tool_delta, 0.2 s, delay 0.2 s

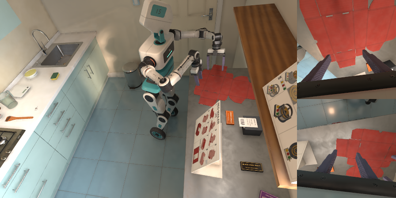R 228 1066 1099, 18 98 -2, 45 -6 89, 64. L 391 1103 1262, -5 93 -37, 89 -13 -43, 108. Base. Camera 1279, -12 73 67, 99 17 0

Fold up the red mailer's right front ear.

R524527579499510499500 L555490597512491495500 B500500500
